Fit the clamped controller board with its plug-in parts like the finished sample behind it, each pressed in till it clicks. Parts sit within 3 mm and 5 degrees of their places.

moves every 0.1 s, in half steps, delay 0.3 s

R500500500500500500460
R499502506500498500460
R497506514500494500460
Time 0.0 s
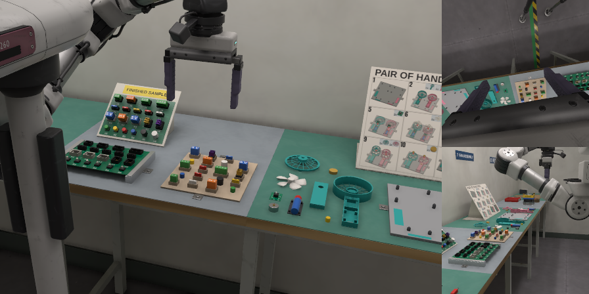C524 R495575468500600501403500523110e434549524

R494510525500488500460
R490514535500482500460
R487520546500476500460
R485526556500472500460
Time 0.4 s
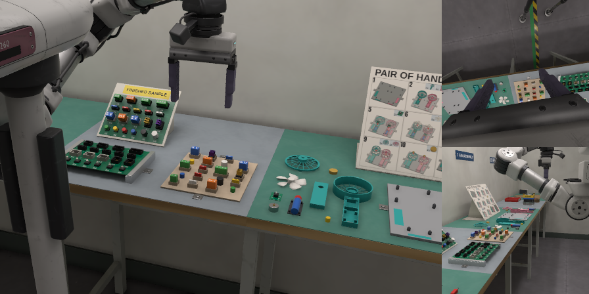C524 R495576470500600501402500520084e433549525

R483532564500468500474
R482536570500466500500
R481538572500464500500
R482538570500462500500
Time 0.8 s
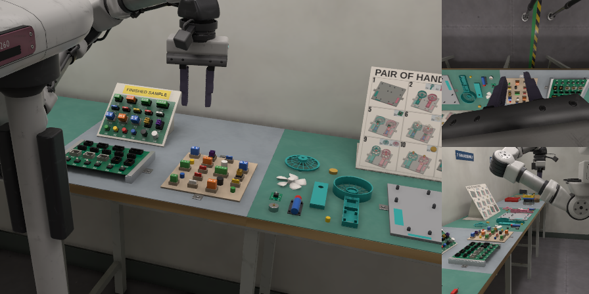C524 R492581481501600500400501501027e425552529

R482542568501462502500
R482544568500464500500
R482546568500464500500
R483548566500464500500
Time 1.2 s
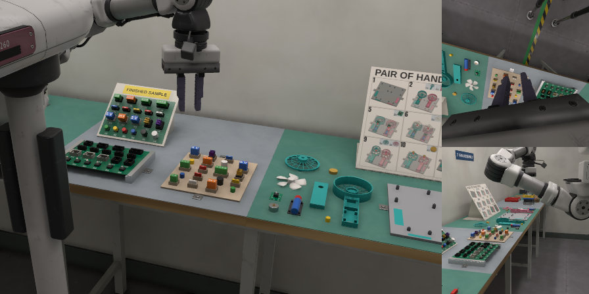C524 R488590496500600500404500473022e412557533

R484552560500464500500
R485554558502464500500
R485558556502464500500
R485560554500462500500
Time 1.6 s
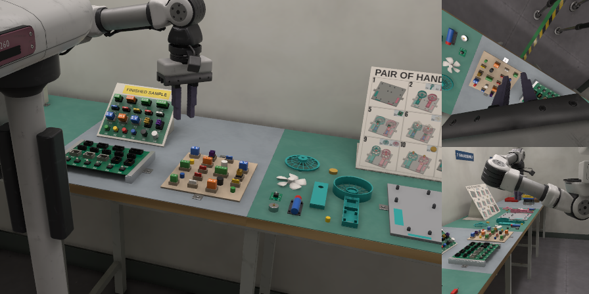C524 R484600510500600500415500448022e402562535

R486564550500462500500
R488568544502464500500
R489572539502464500500
R490574533500464500500
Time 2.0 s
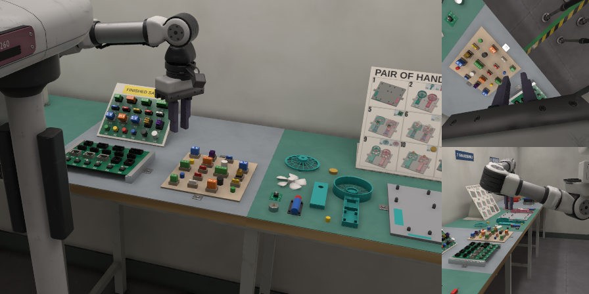C524 R480613522500600500433500426022e394567536

R494572525500466500500
R496568518502470500500
R498558510502474500500
R499544506500480500500
